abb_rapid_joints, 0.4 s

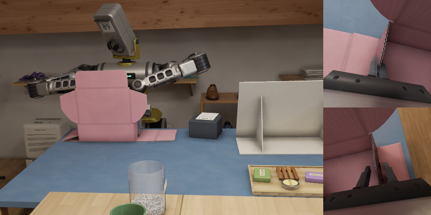R joints 84 37 -81 119 -121 92 -102, 460 -100 40, 49 1 -87, 4 -100 1, 38. L joints 111 39 -115 121 -110 69 -91, 455 132 20, 46 1 -89, 3 -100 0, 2. Torso joints 276. Base. Camera 2056 504 537, -96 -16 -24, -15 99 -4
T_ROB_R: MoveAbsJ [83.9,36.5,-81.0,119.3,-120.9,91.6,-102.4], vmax, fine, tool0;
T_ROB_R: g_MoveTo 38.0;
T_ROB_L: MoveAbsJ [111.0,38.7,-114.8,121.1,-110.3,69.4,-90.9], vmax, fine, tool0;
T_ROB_L: g_MoveTo 2.4;
Set_torso [276.3];
Set_base [0.0,0.0,0.0];

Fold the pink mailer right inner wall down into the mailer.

T_ROB_R: MoveAbsJ [82.6,36.9,-82.1,119.5,-122.8,90.3,-102.2], vmax, fine, tool0;
T_ROB_R: g_MoveTo 28.0;
T_ROB_L: MoveAbsJ [110.3,38.7,-115.4,121.0,-111.1,68.8,-90.9], vmax, fine, tool0;
T_ROB_L: g_MoveTo 0.0;
Set_base [0.1,-0.1,0.0];
